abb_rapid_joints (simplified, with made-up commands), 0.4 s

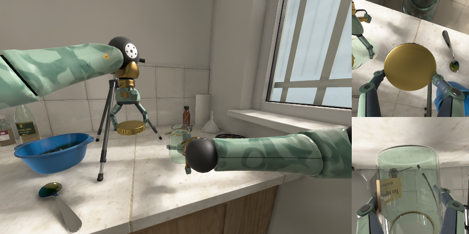R joints 40 45 -71 108 -21 -63 -1, 473 -151 975, 94 -6 -34, 7 100 0, 71, tips 0 -43 97, 0 39 97. L joints 71 9 -57 78 -119 112 160, 439 -1 1069, 0 0 -100, -21 98 0, 58, tips 0 34 96, 0 -35 97. Torso joints 480. Camera 122 -28 1161, 93 -28 -23, -29 -96 0
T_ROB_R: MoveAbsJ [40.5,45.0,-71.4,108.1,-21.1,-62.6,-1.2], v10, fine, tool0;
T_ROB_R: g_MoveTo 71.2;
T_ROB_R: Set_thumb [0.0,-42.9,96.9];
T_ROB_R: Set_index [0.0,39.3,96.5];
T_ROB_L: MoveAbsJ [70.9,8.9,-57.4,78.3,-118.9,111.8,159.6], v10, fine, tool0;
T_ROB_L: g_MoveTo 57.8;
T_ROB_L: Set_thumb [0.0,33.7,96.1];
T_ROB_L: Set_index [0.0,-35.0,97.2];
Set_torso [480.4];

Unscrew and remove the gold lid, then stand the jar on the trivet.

T_ROB_R: MoveAbsJ [40.8,51.4,-66.3,101.5,-16.8,-60.7,2.7], v300, fine, tool0;
T_ROB_R: g_MoveTo 56.1;
T_ROB_R: Set_thumb [0.0,-8.9,94.9];
T_ROB_R: Set_index [0.0,-20.9,68.4];
T_ROB_L: MoveAbsJ [67.9,16.1,-63.0,82.4,-116.7,104.8,155.1], v150, fine, tool0;
T_ROB_L: g_MoveTo 43.0;
T_ROB_L: Set_thumb [0.0,-3.2,84.2];
T_ROB_L: Set_index [0.0,15.5,75.2];
